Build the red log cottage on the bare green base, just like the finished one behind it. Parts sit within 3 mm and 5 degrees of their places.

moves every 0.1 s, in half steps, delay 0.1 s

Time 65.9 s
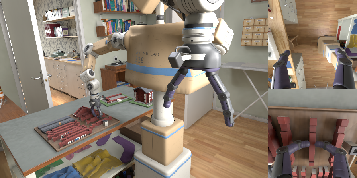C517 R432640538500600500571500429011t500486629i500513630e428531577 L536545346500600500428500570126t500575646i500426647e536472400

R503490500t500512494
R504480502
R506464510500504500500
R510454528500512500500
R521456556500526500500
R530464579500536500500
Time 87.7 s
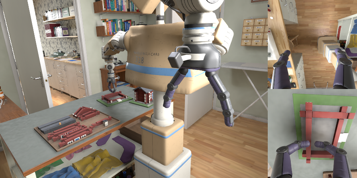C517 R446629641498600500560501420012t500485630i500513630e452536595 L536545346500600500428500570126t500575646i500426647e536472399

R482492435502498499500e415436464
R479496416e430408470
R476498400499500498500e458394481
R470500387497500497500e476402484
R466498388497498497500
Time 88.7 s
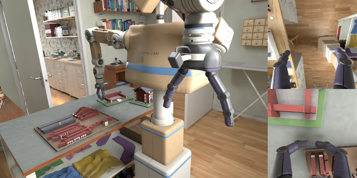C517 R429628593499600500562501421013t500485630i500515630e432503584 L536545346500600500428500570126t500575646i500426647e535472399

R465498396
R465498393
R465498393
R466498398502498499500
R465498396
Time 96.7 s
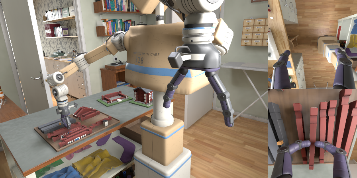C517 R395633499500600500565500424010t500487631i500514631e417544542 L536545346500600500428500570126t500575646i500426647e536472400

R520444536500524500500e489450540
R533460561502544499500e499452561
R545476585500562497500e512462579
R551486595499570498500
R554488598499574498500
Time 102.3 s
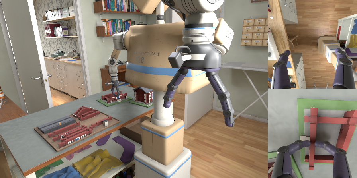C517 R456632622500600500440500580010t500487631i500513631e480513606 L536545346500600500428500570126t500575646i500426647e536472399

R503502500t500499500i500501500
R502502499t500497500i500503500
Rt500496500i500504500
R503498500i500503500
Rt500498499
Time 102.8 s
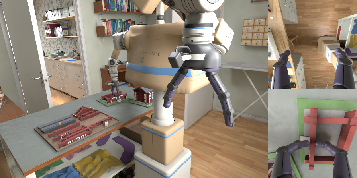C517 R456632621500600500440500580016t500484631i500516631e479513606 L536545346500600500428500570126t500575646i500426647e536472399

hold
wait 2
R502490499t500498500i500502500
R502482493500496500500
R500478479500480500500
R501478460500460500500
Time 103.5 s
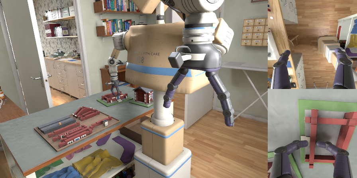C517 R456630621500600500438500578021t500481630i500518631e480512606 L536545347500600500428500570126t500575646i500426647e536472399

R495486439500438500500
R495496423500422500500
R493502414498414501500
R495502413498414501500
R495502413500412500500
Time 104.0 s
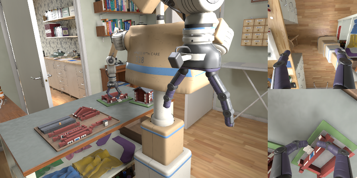C517 R454629603500600500404500527022t500481630i500519631e474506605 L536545346500600500428500570126t500575646i500426647e536472399

R495502413500412500500
R495502413498414501500e451512489
R495502413500412500500e446518485
R495502413500412500500e439524481
R493502414500412500500e427524472
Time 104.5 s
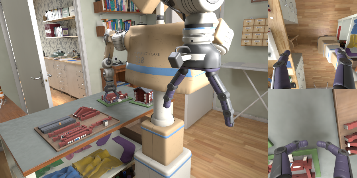C517 R452630580500600500413500450022t500481630i500519631e461508602 L536545346500600500428500570126t500575646i500426647e536472399

R493502414500412500500e409522457
R493502414500414500500e396522441 Le500500500
R495504413499414498500e402528436
R498504413499414498500e423538439
R496502412500412500500e438544442
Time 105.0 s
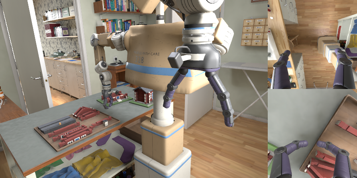C517 R450632557500600500475500403022t500481630i500519631e438514590 L536545346500600500428500570126t500575646i500426647e536472399

R496502414500414500500e450546443
R493502414498414501500
R496504417500416500500
R495506423500424500500
R496510436501436502500
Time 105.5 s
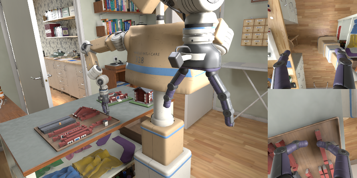C517 R448633535500600500550500413022t500481630i500519631e424526574 L536545346500600500428500570126t500575646i500426647e536472400

R498510460500458500500
R500506482500480500500
R502502496500494500500
hold
R503498500
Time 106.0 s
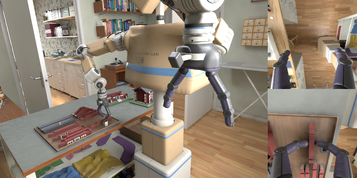C517 R447635528501600500571500430022t500481630i500519631e419531563 L536545346500600500428500570126t500575646i500426647e536472400

hold
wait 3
R501502502
R501506502500500503500
R501512502
R501518502
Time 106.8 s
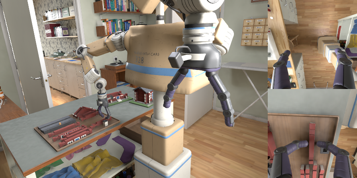C517 R447636528500600500571500429022t500481630i500519631e419532563 L536545346500600500428500570126t500575646i500426647e536472400

R501516502
R501510502
R503502500
hold
hold
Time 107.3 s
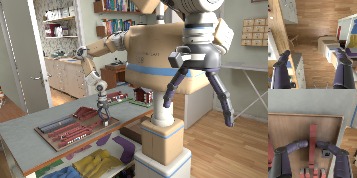C517 R447640528499600500571500429022t500481630i500519631e420534562 L536545346500600500428500570126t500575646i500426647e536472400

hold
Rt500506500i500494500
hold
hold
Rt500499500i500499499
Rt500503497i500492495
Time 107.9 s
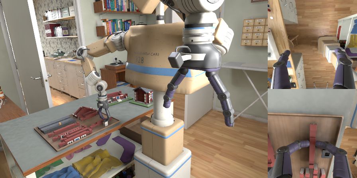C517 R447640528499600500571500429013t500485630i500515632e420534562 L536545346500600500428500570126t500575646i500426647e536472400

Rt500508494i500485490
Rt500512492i500481488
R503498500t500511494i500483490
Rt500511494i500482489
hold
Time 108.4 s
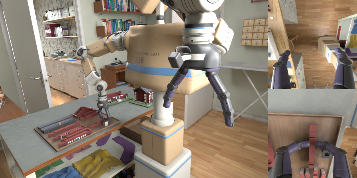C517 R447640528499600500571500429011t500486629i500513630e420534562 L536545346500600500428500570126t500575646i500426647e536472400

hold
R501490502
R501480504
R500464518500508500500
R497452539500520500500
R491454567500534500500
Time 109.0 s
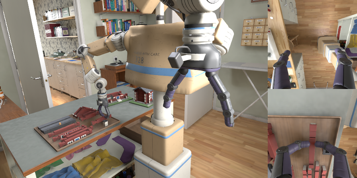C517 R446635530500600500568500427011t500486629i500513630e420531565 L536545346500600500428500570126t500575646i500426647e536472400

R488464591500544500500
R487472605500552500500
R486476608500554500500
R484478605500554500500e579438569
R486480593500548500500e568448550
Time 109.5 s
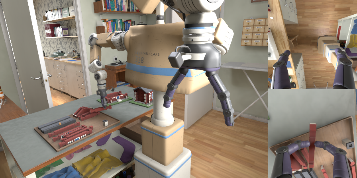C517 R443627555500600500531500405011t500486629i500513630e435514588 L536545347500600500428500570126t500575646i500426647e536472400

R492486565498532501500e544466528
R498490541500518500500e524480513
R499494517500508500500e509492505
R501496504e504500502
hold
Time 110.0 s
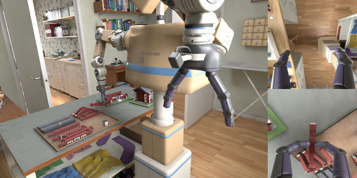C517 R440625567500600500510500401011t500486629i500513630e446506595 L536545346500600500428500570126t500575646i500426647e536472399

hold
hold
Re488496492
Re476490484
Re473490481
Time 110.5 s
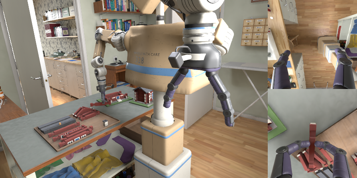C517 R441625568500600500510500401011t500486629i500513630e446506595 L536545346500600500428500570126t500575646i500426647e536472399

Re472488479
Re476490481
Re476490481
hold
hold
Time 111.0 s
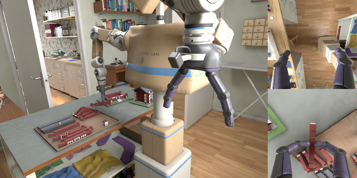C517 R441625567500600500511500401011t500486629i500513630e439503590 L536545346500600500428500570126t500575646i500426647e536472400

Re495502494
hold
hold
hold
R502496512500506500500
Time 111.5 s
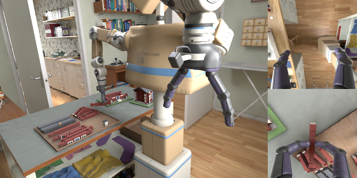C517 R441625567500600500510500401011t500486629i500513630e438502589 L536545346500600500428500570126t500575646i500426647e536472400

R502496527500516500500
R503494553500530500500
R502492577500546500500t500512493i500481489
R502492595500556500500
R501492604501560502500
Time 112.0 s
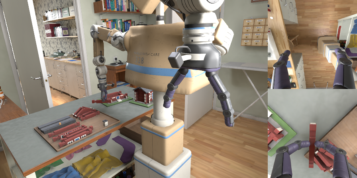C517 R440624580501600500484500401011t500486629i500513630e440499590 L536545346500600500428500570126t500575646i500426647e536472400

R501490607501560502500
R502490608500562500500
R501492604500560500500
R501494601501558502500
R500504581501546502500
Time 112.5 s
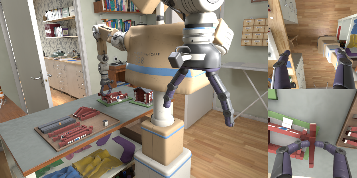C517 R440623608500600500435500424011t500486629i500513630e443498592 L536545346500600500428500570126t500575646i500426647e536472399

R502514558501534502500
R501516533501520502500
R502510512
R503504500
hold
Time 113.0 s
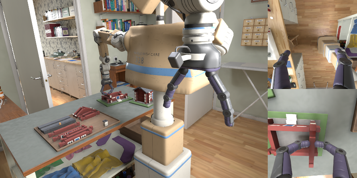C517 R439626618500600500420500440011t500486629i500513631e443504593 L536545346500600500428500570126t500575646i500426647e536472399

hold
R503498500500500500500
hold
hold
R503496500
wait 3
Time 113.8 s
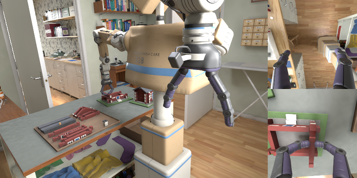C517 R440626618500600500420500439011t500486629i500513631e443505593 L536545346500600500428500570126t500575646i500426647e536472399

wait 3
R503500500
R503504500504500502500
R497508503505500503500e473518483
R504516499e454536471
R510516497e464538476
R507510496e484526487
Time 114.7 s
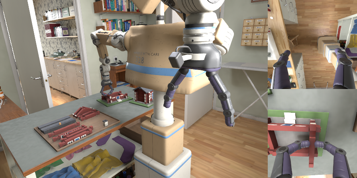C517 R439629618499600503420501439011t500486629i500513631e438508590 L536545346500600500428500570126t500575646i500426647e536472399

R504504499
hold
hold
hold
hold
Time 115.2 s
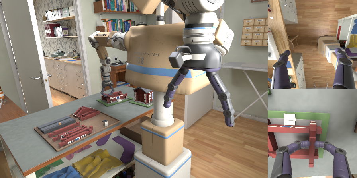C517 R440629618498600503420500440011t500486629i500513630e436511589 L536545346500600500428500570126t500575646i500426647e536472400

R504500499
R503496497
hold
hold
R502500499e491508492
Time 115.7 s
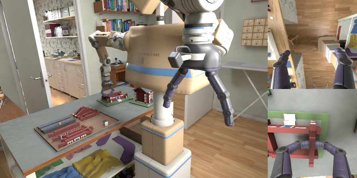C517 R440629618499600502420500440011t500486629i500513630e437510589 L536545347500600500428500570126t500575646i500426647e536472400

R502504499e492516494
hold
hold
hold
hold
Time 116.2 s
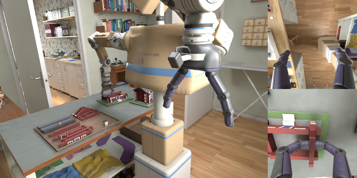C517 R440630618498600502420500440011t500486629i500513631e435512588 L536545346500600500428500570126t500575646i500426647e536472399

R503500500t500509495i500485492
R503502500t500503498i500495497
Rt500499500i500501500
R501500502t500497500i500503500
Rt500495500i500505500
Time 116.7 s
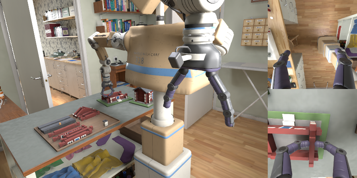C517 R440631618498600502420500440012t500485629i500514631e435513588 L536545346500600500428500570126t500575646i500426647e536472399

hold
Rt500498500
hold
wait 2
R503490500
R503480497500498500500t500500501
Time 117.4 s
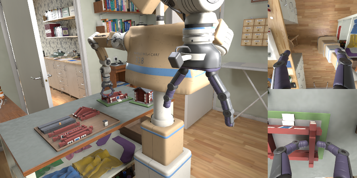C517 R440631618498600502420500440021t500481629i500518631e435513588 L536545346500600500428500570126t500575646i500426647e536472399

R498470486500490500500e502464499
R493468467500478500500e498458494
R485478439499458498500e499454493
R478494414497438500500e499466493
R472504401497428500500
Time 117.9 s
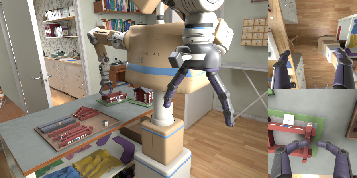C517 R438626611498600502431501427021t500481630i500518631e435504587 L536545346500600500428500570126t500575646i500426647e536472399

R472508398499424498500
R470508392499422498500
R471508391499420498500
R471508391500420500500
R471510391500422500500
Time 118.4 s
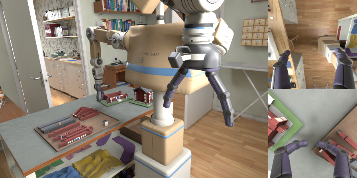C517 R430628584499600500492500400021t500481630i500518631e434501585 L536545346500600500428500570126t500575646i500426647e536472399

R471510394502424499500
R471510397502424499500
R474512404500430500500
R481512425500444500500
R487512451500464500500
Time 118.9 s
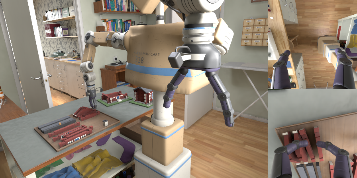C517 R422631557499600500557500418021t500481630i500518631e430512583 L536545346500600500428500570126t500575646i500426647e536472400

R495508475500482500500
R501504492
hold
hold
hold
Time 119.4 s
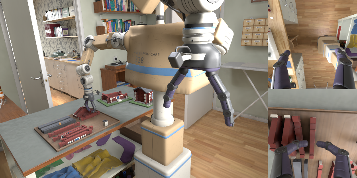C517 R419634550500600500571500430021t500481630i500518631e429518581 L536545346500600500428500570126t500575646i500426647e536472400

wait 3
R503500500
R503502500
R503508500
R501512502
R503514503
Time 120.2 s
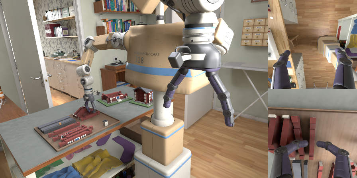C517 R419635550500600500571500430021t500481630i500518631e428519581 L536545346500600500428500570126t500575646i500426647e536472400

R504514502
R503510500
R502504499500500500500
hold
hold
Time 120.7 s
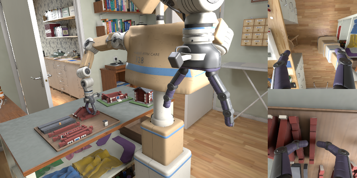C517 R420639550500600500571500430021t500481630i500518631e428522580 L536545346500600500428500570126t500575646i500426647e536472400

hold
Rt500505500i500495500
hold
Rt500505500i500495500
Rt500503500i500495500
Rt500503500i500495500
Rt500500499i500498499
